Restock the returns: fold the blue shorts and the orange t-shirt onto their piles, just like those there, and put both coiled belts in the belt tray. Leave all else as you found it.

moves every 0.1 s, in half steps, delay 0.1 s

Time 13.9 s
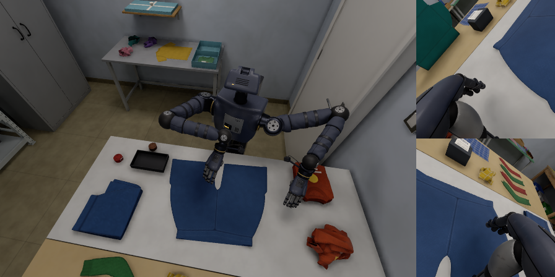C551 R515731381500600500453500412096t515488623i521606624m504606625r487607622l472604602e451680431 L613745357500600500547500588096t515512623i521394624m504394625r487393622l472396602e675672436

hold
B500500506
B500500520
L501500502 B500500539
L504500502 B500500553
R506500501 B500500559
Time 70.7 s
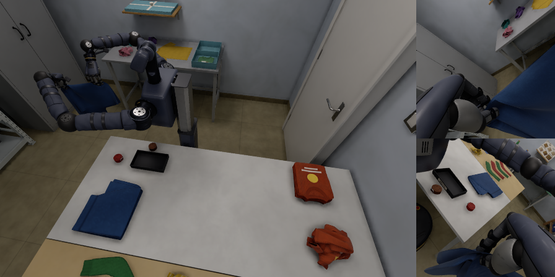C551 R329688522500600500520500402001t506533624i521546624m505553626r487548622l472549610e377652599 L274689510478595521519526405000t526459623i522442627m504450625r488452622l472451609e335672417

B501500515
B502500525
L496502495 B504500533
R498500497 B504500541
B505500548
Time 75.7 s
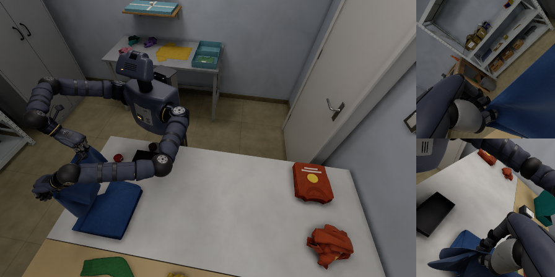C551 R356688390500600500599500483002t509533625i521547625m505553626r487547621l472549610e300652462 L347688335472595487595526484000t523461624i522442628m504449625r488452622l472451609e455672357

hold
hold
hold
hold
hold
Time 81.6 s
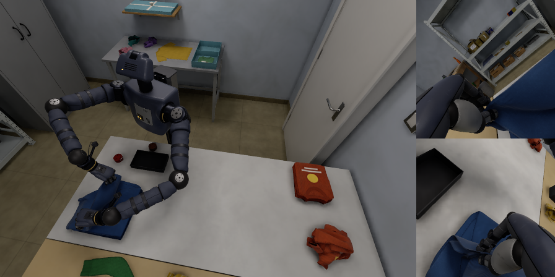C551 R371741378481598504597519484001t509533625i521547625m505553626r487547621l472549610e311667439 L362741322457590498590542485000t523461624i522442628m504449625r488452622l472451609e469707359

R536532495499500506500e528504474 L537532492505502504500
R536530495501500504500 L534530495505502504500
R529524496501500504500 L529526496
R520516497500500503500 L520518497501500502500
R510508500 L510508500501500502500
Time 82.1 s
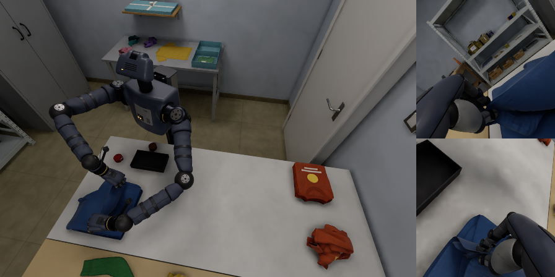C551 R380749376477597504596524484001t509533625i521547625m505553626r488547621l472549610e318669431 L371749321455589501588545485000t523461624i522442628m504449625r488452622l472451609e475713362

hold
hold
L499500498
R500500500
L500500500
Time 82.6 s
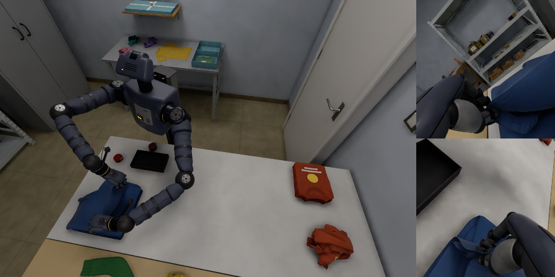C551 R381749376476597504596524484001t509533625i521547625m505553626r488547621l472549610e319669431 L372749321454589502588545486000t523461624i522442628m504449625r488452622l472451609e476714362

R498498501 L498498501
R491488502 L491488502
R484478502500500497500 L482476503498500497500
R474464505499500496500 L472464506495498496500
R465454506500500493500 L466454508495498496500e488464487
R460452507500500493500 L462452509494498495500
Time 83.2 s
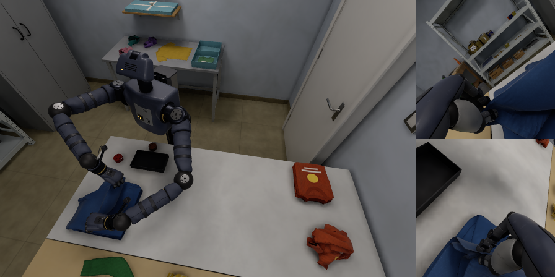C551 R378745377478598504596522484001t509533625i521547625m505553626r488547621l472549610e316668433 L368745321456590500589544485000t523461624i522442628m504449625r488452622l472451609e474711361

R460454507500500493500e471484532 L460452507494498495500
R458454507500500493500 L459454508494498495500
R456454508498500494500 L456454508495496496500
R456458508498500494500 L454456509495496496500
R453458508501500494500 L454458509493498498500
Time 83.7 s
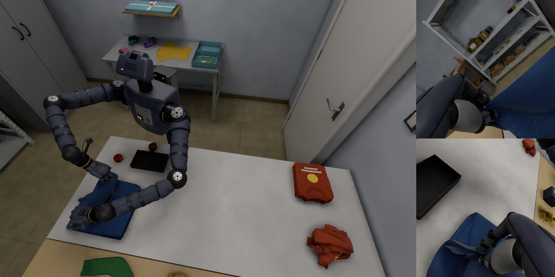C551 R366732378485599502597515483001t509533625i521547625m505553626r488547621l472549610e308665443 L357732323460591494591539485000t523461624i522442628m504449625r488452622l472451609e467702358

R453458508501500494500 L456456508493498498500
R456458508e481488532 L456458508496498498500
R453460508499500496500e483488530 L454460509494498499500
R452462509499500496500e483494528 L453462510494498499500
R447470510499500496500e483498528 L447468510494498499500
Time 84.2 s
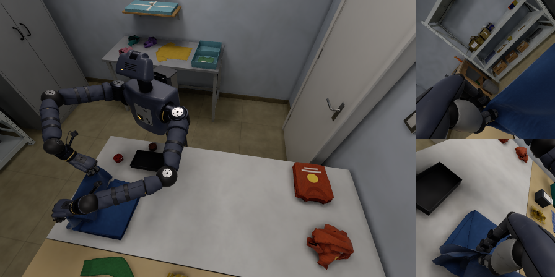C551 R354721380490599501598510483001t509533625i521547625m505553626r487547621l472549610e302663451 L345721325462592489592536485000t523461624i522442628m504449625r488452622l472451609e456694357

R444476509499500496500 L444474509494498499500
R442482509501500494500 L443482510494498499500
R440488510500500493500 L441488512493496500500
R438494511500500493500 L441494512491496502500e448486514
R441496512500500493500 L443496510491498502500e446482515
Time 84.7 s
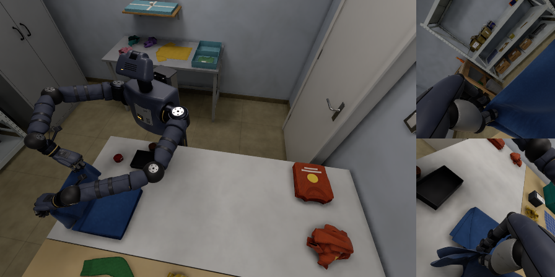C551 R339715383496600501599504483001t509533625i521547625m505553626r487547621l472549610e297665459 L330715328463592483593534485000t523461624i522442628m504449625r488452622l472451609e442689359

R453496508e492506516 L453496508494498502500e455488516
R466498505500500497500e496502511 L468496507496498501500e467498512
R484498502 L485498504e485496506
R497500502 Le496498501
L502498499
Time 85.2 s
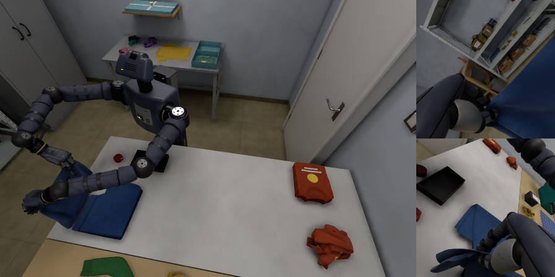C551 R327715385500600500599500483002t509533625i521547625m505553626r487547621l472549610e294667463 L318715330463590478593534484000t523461624i522442628m504449625r488452622l472451609e432686363

hold
hold
hold
hold
hold
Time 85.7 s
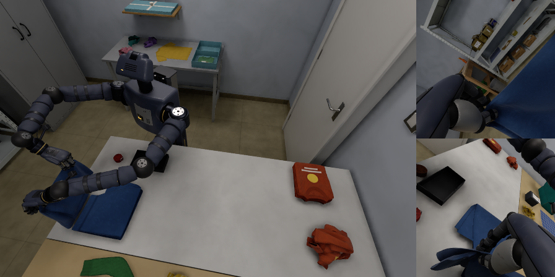C551 R327714385500600500599500483002t509533625i521547625m505553626r487547621l472549610e295667463 L319714330463590478593534484000t523461624i522442628m504449625r488452622l472451609e432686363

hold
hold
hold
hold
hold
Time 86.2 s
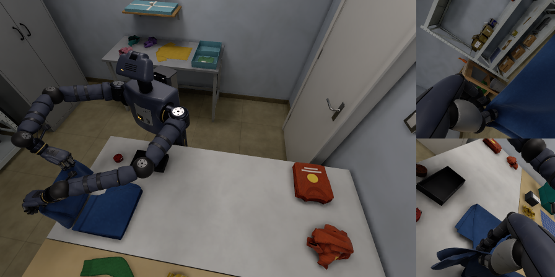C551 R327714385500600500599500483002t509533625i521547625m505553626r487547621l472549610e295667463 L319715330463590478593534484000t523461624i522442628m504449625r488452622l472451609e432686363

hold
hold
hold
hold
hold
hold
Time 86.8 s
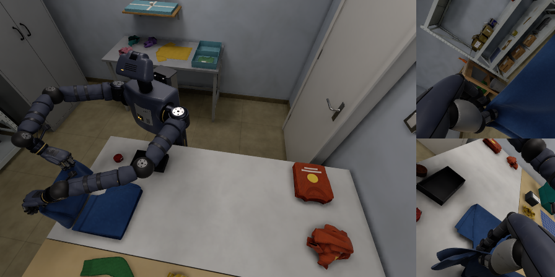C551 R327714385500600500599500483002t509533625i521547625m505553626r487547621l472549610e295667463 L319715330463590478593534484000t523461624i522442628m504449625r488452622l472451609e432686363

hold
hold
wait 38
L498498501
R492504503 L491502502500498503500
R482510503 L485510504496498505500
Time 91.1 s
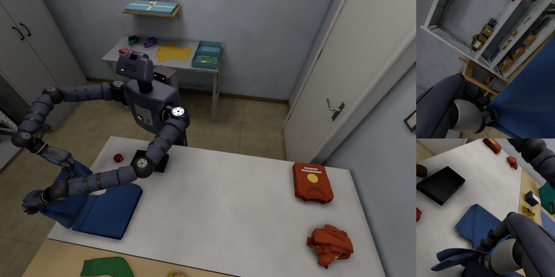C551 R327714385500600500599500483002t509533625i521547625m505553626r487547621l472549610e295667463 L318715330463590478593534484000t523461624i522442628m504449625r488452622l472451609e432686363

R478522504 L481524504494498505500
R482534503 L481534504494498505500
R492542503e495514504 L491542502498498504500
R503542500e497512500 L504542499501500502500
R523528498500500503500e501506494 L524530495504502499500
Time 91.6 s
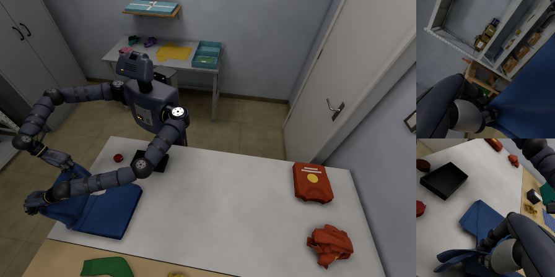C551 R323722386500600500599500483002t509533625i521547625m505553626r487547621l472549610e293671464 L314722331460588475592537485000t523461624i522442628m504449626r488452622l472451609e430691364

R541514494499498506500e506496488 L538514491507504500500
R548502494501500504500 L547502492507504500500
R550498493501500504500 L550500493507502500500
R550498493501500504500 L547500492507502500500
R547500492501500504500 L547500492506502498500
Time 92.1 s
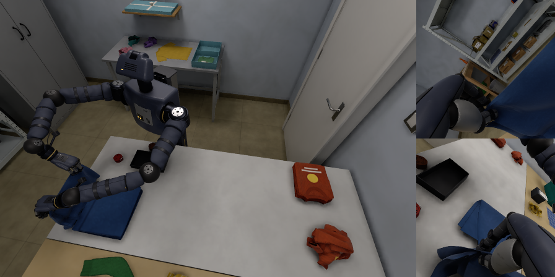C551 R333726384496600501599504484002t509533625i521547625m505553626r487547621l472549610e295671461 L324726329460589480591538485000t523461624i522442628m504449626r488452622l472451609e439695361

R547500492501500504500 L548500491504502499500
R548500494501500504500e514484479 L548500491504502499500
R550502493501500504500 L546504491507502500500
R548508494499500506500 L547508492507502500500
R545514494499500506500 L546512491507504500500
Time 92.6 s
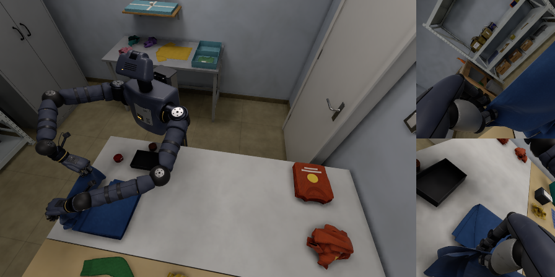C551 R346726382492600502598508484002t509533625i521547625m505553626r487547621l472549610e298668455 L337726327460591486591538485000t523461624i522442628m504449626r488452622l472451609e450697358

R544514492500500507500 L544514492506504501500
R545516494502500506500 L542518493506502501500
R545518494501500504500e521492474 L544518492506502501500
R544522495501500504500 L542520493506502501500
R541522494499500506500 L541522494505502504500e533512500
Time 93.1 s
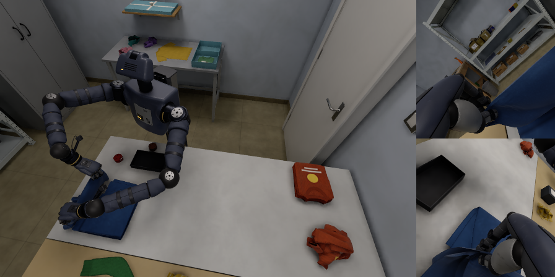C551 R358731380486599503598514484001t509533625i521547625m505553626r487547621l472549610e304666447 L349731325459591492591539485000t523461624i522442628m504449625r488452622l472451609e460702358

R541524494499500506500 L540526493504502502500e532514503
R541526494501500504500 L540526493504502502500e528518504
R540528493501500504500 L538528494506502501500
R538528494499500506500 L538528491504500502500
R539526496499500506500 L538528494504500502500
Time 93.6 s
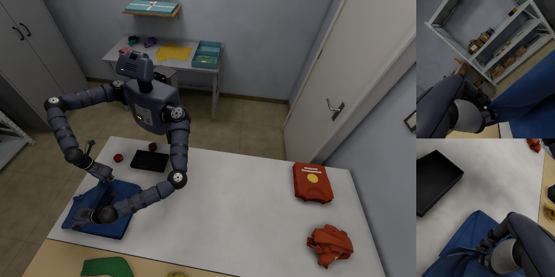C551 R369738378481598503597519484001t509533625i521547625m505553626r488547621l472549610e310667440 L360738323457590497590542485000t523461624i522442628m504449625r488452622l472451609e468706359

R539528496501500504500 L538526494504502502500
R538528494501500504500 L538526494
R538528494501500504500e532500473 L540530493504502502500
R538528494501500504500 L538530494
R536528495 L535528494502500503500
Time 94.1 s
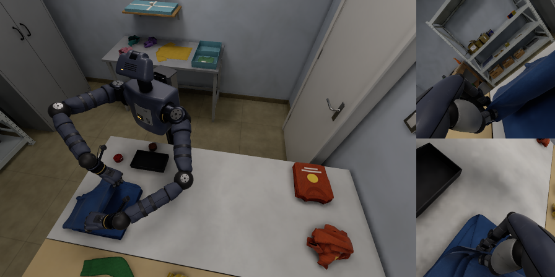C551 R379746376477597504596524484001t509533625i521547625m505553626r488547621l472549610e318668432 L370746321456590500589544485000t523461624i522442628m504449626r488452622l472451609e475712361

R530522497500500503500 L529522496
R520514497 L520516497503502500500
R510508500 L510508500
hold
R500500500
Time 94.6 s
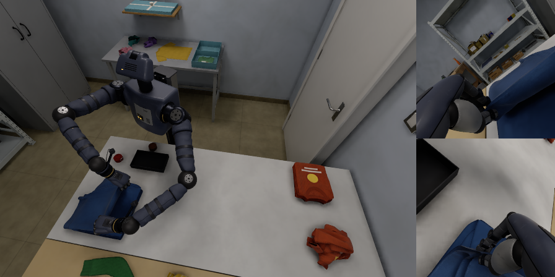C551 R386751375474597505595526484001t509533625i521547625m505553626r488547621l472549610e324670427 L377751320454589503588546485000t523461624i522442628m504449626r488452622l472451609e479715363

hold
hold
hold
R506504501 L506504498
R512510499500500503500 L513508498501500502500
R520516497 L520516497
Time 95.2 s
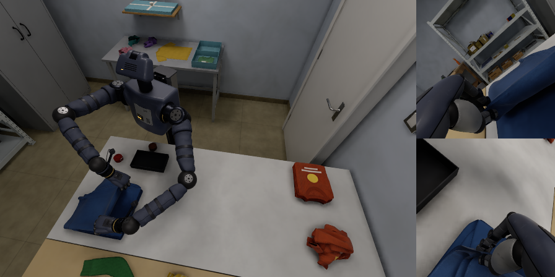C551 R386752375475597504595526484001t509533625i521547625m505553626r488547621l472549610e324671427 L377752320454589503588545485000t523461624i522442628m504449626r488452622l472451609e479715363

R526518495501500504500 L526520495502500503500
R528520497501500504500 L528522494504502502500
R528520497501500504500 L526520495504502502500
R528520497501498504500 L526520495502502503500
R528520497499500506500e524524485 L528520497502502503500e511504504
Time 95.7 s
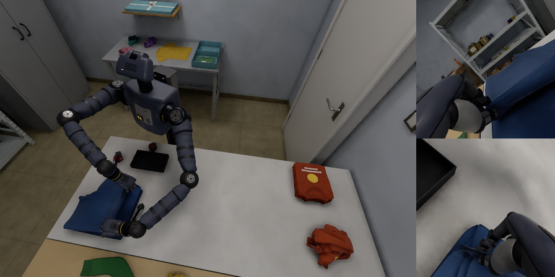C551 R392757374471596505594530484002t509533625i521547625m505553626r488547621l472549610e331673423 L383757319453588505587548486000t523461624i522442628m504449626r488452622l472451609e481718365

R529520496499500506500e519532488 L529520496
R529518496e520536487 L528518497503500500500
R522516496500500503500e514532492 L522516496503500500500
R516512498500500503500e512524493 L516512495
R510506500e509508496 L509506498
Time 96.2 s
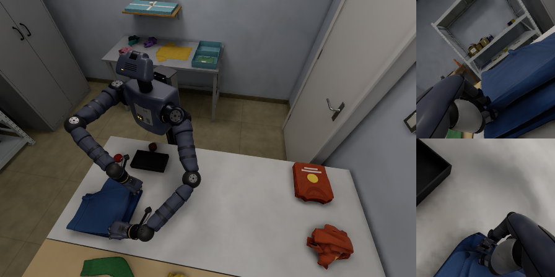C551 R399762373467594505593534484002t509533625i521547625m505553626r488547621l472549610e336681420 L390762318451587508586550486000t523461624i522442628m503448626r488452622l472451609e484720366

hold
hold
R503502500502500499500
hold
L504502499500500500500
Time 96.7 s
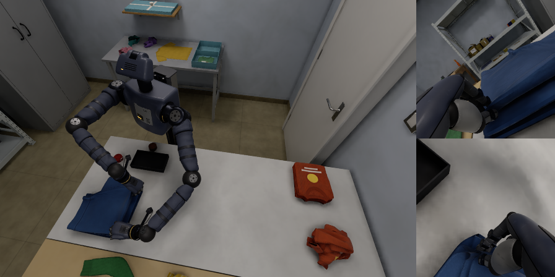C551 R400762373466594505593535484002t509533625i521548625m505553626r487547621l472549610e337681419 L391762318451587508585550486000t523461624i522442628m503448626r488452622l472451609e484720367

R508498501 L509498498
R514494499e502512499 L514496499
R519496498e506518495 L519496498
R518500501e508514497 L519498498
R518500501e508516497 L517500500e507502500
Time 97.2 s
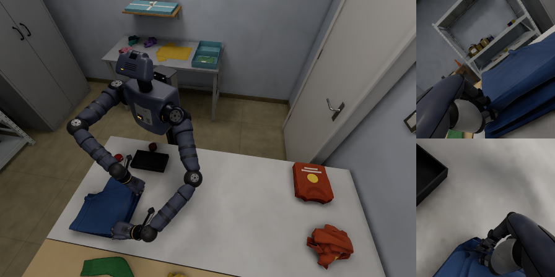C551 R403762373466594506593534484002t509533625i521547625m505553626r488547621l472549610e338683419 L394762317451587508585550486000t523461624i522442628m503448626r488452622l472451609e486719367

R516502498e508518497 L516502498e507498502
R510502497 L512502499
hold
hold
hold
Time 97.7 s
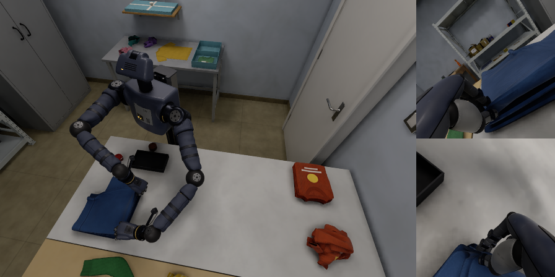C551 R406762372466594506593534484002t509533625i521547625m505553626r487547621l472549610e340686418 L397762317451587508585550486000t523461624i522442628m503448626r488452622l472451609e488719367

Rt510536485i498485493m499490495r501499499l500502500 Lt496471485i498524490m501508495r500499500l500499500
Rt508519493i499501499m499500497r500508500l498509501 Lt494487494i499509497m501498498r499493500l499495500
Rt506500499i500514501m499511500r499515501l498521501 Lt493507499i500495498m501489499r499483500l499484501
Rt506492500i500518501m501514499r500517501l500522500 Lt493514500i501490498m501489499r500481500l501484500
Rt505488500i500517500m501513499r500512500l502513499 Lt493516501i501489498m500486500l501486500
Rt503489500i500511499m500508499r500509500 Lt496513501i500491499m500491501r501493500l501492499
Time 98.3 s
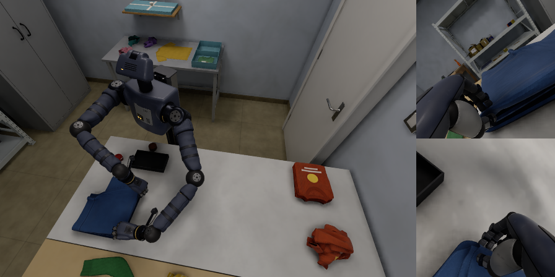C551 R406762372466594506593534485017t514531624i521563626m504564625r487562622l471570610e340686418 L397762317451587508585550486017t516469624i521436626m504438624r487436622l472436610e488719367

Rt501496500i500504499m500503500r500505500l501500499 Lt499504501i500497500m500495501l500495499
Ri500500499 Li500501500
Rt499501500i500499500 Lt501498500m500501500
Rt499501500m500499500
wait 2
R510496500 L509496498
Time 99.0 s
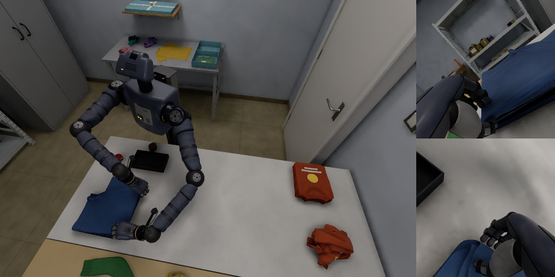C551 R406762372466594506593534484029t515525624i521569625m504568625r487569622l473571609e340686418 L397762317451587508585550486028t515475625i521432625m504432625r488432622l472429609e488719367

R519490498e512508496 L520492497
R523482498499500498500e510520497 L532484496500500497500
R523474498498500494500e500522500 L538476497501498494500
R517468500498500491500e492520503 L536468498500496493500
R511466502500500490500e489522506 L533464500498496491500
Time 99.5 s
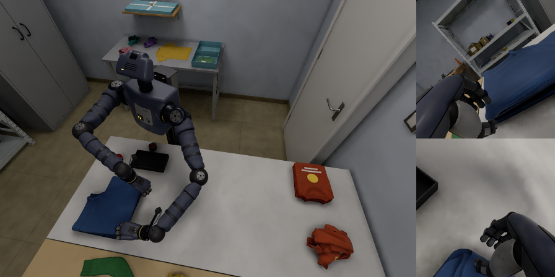C551 R411758372469595505594531484028t515525624i521569625m504568625r487569622l473571609e342689418 L404758316453588507587548487028t515475625i521432625m504432625r488431622l472429609e492717368

R506460501499500488500e483514508 L528456501498494487500
R500460503497502490500e479506508 L523458508499492486500
R491458504497504490500 L520456510499490486500
R484456505499502488500 L518454511498488484500
R476458505499502488500 L516458515500488483500
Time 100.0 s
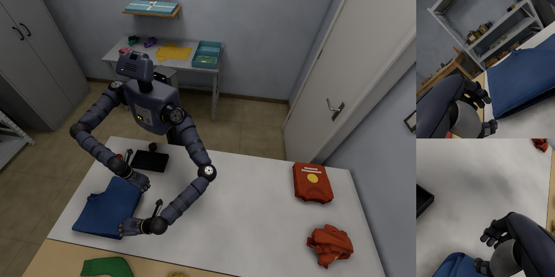C551 R411747372479598503596521482028t515525624i521569625m504568625r487569622l473571609e336692420 L411747317464593503593536493028t515475625i521432625m504432625r488431622l472429609e503708369

R473460508499504488500 L514458515499488486500
R476468508 L508468511500490490500
R482478506499502496500 L504478509500494493500
R491488502 L502488506
hold
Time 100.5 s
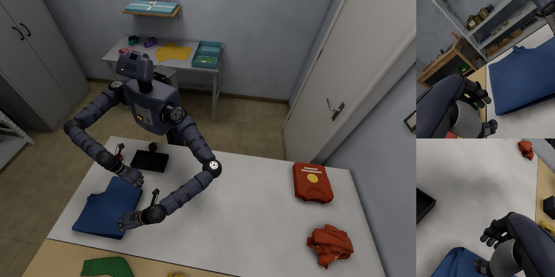C551 R406738374486599502597514480028t515525624i521569625m504568625r487569622l473571609e328690424 L414738320474597499597526501028t515475625i521432625m504432625r488431622l472429609e509701370

hold
hold
R500500500 L500500500
B500500496
B499500488
B498500479
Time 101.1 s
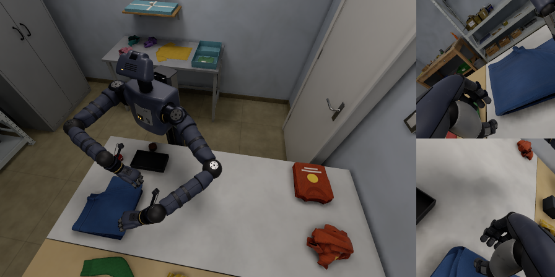C551 R405738374486599503597514479028t515525624i521569625m504568625r487569622l473571609e327690425 L414738320474597500597526500028t515475625i521432625m504432625r488431622l472429609e509700370

L496500501 B497500470
B496500463
R497500502 B495500455
B495500448
L498498501 B494500442
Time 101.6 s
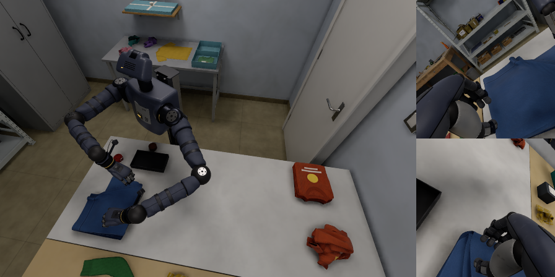C551 R391738379487599505593514466028t515525624i521569625m504568625r487569622l473571609e322690438 L393738325474597503596526487028t515475625i521432625m504432625r488431622l472429609e496700362

B493500437
B493500431
L500498503 B493500426
R498498501 B492501423
B491501421
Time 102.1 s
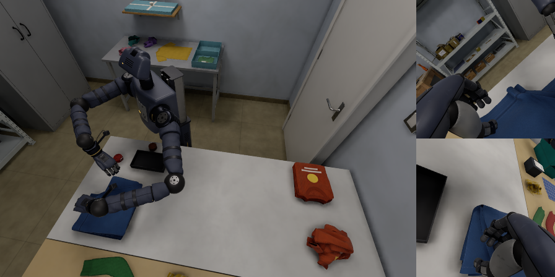C551 R369738395488599508581514444028t515525624i521569625m504568625r487569622l473571609e316690468 L356738342476597510589526463028t515475625i521432625m504432625r488431622l472429609e466700352

B492501419
B492501418
R500500500 B492501417
B491501419
L501500502 B492501421
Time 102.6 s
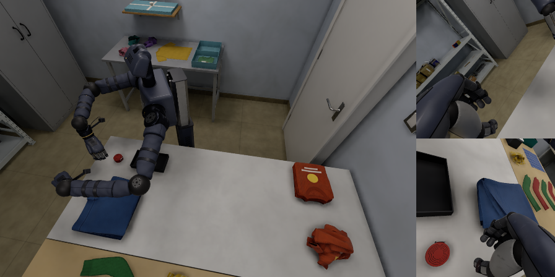C551 R347738420491599511560514421028t515525624i521569625m504568625r487569622l473571609e320690506 L319738374480597517574526437028t515475625i521432625m504432625r488431622l472429609e427700349

B492501424
B492501427
B493501431
B494500437
B494500443
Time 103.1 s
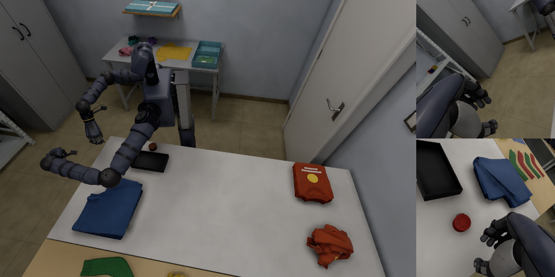C551 R336738448495599513536514408028t515525624i521569625m504568625r487569622l473571609e334690538 L296738411485597522553526419028t515475625i521432625m504432625r488431622l472429609e392700358

B495500449
R502500499 B496500455
L500500497 B496500463
R500500497 L500500497 B497500471
B498500480
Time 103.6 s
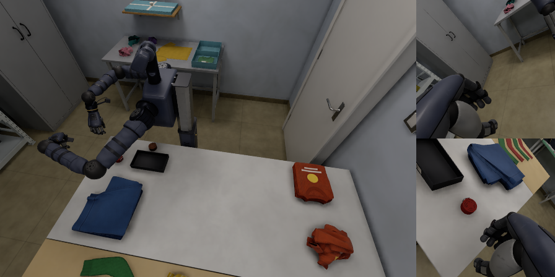C551 R333738466497599514520514403028t515525624i521569625m504568625r487569622l473571609e348690557 L287738436489597524539526412028t515475625i521432625m504432625r488431622l472429609e371700368

B499500488
L500500497 B499500496
B495500500
B488500501
B479500501
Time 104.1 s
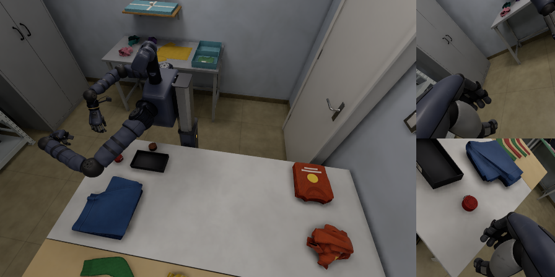C551 R333738468498599514517514402028t515525624i521569625m504568625r487569622l473571609e352690560 L287739441490597524536526410028t515475625i521432625m504432625r488431622l472429609e368700371

B472500501
B464500500
B458500500
B452500500
B447500500
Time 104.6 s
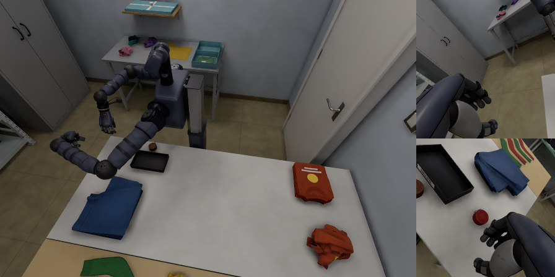C551 R352738465498599514517514402028t515525624i521569625m504568625r487569622l473571609e368690557 L305738437490597524536526410028t515475625i521432625m504432625r488431622l472429609e384700368

B441500500
B437500500
B434500500
B432500500
B430500500
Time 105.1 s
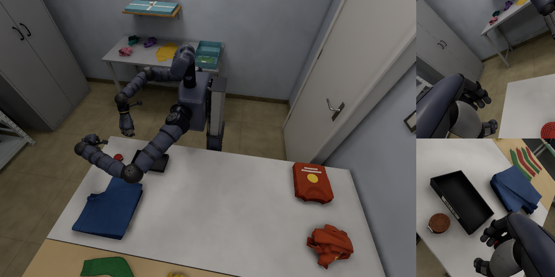C551 R385738460497599514517514402028t515525624i521569625m504568625r487569622l473571609e400690552 L339738432490597524536526410028t515475625i521432625m504432625r488431622l472429609e416700363

B429500500
B429500500
B431500500
R500500500 B433500500
B436500500
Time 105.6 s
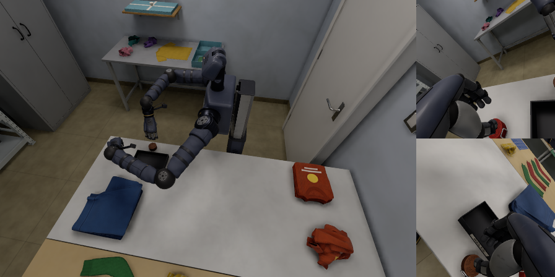C551 R424738454497599514517514402028t515525624i521569625m504568625r487569622l473571609e438690546 L377738426490597524536526410028t515475625i521432625m504432625r488431622l472429609e454700357

B439500500
B443500500
B448500500
B455500500
B461500500
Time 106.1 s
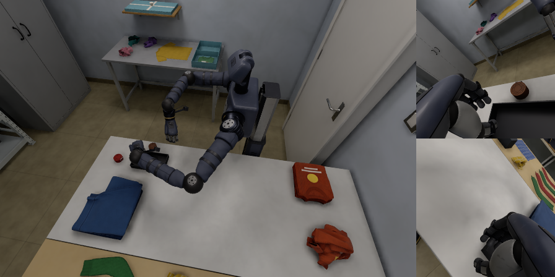C551 R455738449497599514517514402028t515525624i521569625m504568625r487569622l473571609e471690541 L408738421490597524536526410028t515475625i521432625m504432625r488431622l472429609e487700352

B468500500
B475500500
B483500500
B491500500
B497500502
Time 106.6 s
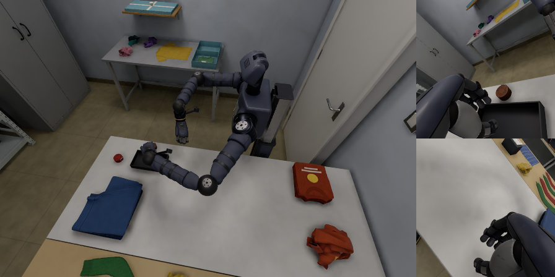C551 R469738446497599514517514402028t515525624i521569625m504568625r487569622l473571609e487690538 L423738419490596524536526410028t515475625i521432625m504432625r488431622l472429609e503700349

B500500506
B501500512
B501500518
B501500525
R502500499 L502500496 B501500532
